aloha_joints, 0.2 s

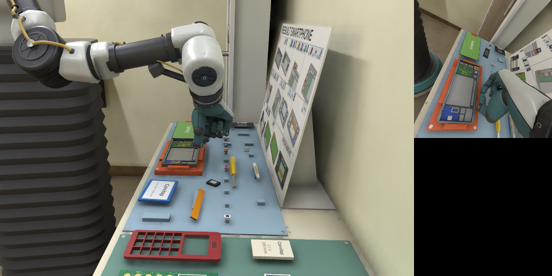R joints 22 38 76 69 -94 -65, 442 -405 858, -13 0 -99, 46 89 -6, 0, tips 18 35 106, 19 56 108, 7 44 65, -10 42 58, -21 41 53. Torso joints 398. Base. Camera 361 -1104 1132, 12 93 -34, 99 -13 0
[0.391, 0.666, 1.332, 1.204, -1.635, -1.130, 0.00, 0.018, 0.035, 0.106, 0.019, 0.056, 0.108, 0.007, 0.044, 0.065, -0.010, 0.042, 0.058, -0.021, 0.041, 0.053, 0.398, 0.000, 0.000, 0.000]

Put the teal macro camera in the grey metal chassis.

[0.425, 0.553, 1.368, 1.115, -1.796, -1.244, 0.00, 0.018, 0.038, 0.104, 0.020, 0.052, 0.106, 0.007, 0.044, 0.066, -0.010, 0.041, 0.059, -0.021, 0.040, 0.054, 0.398, 0.000, 0.000, 0.000]
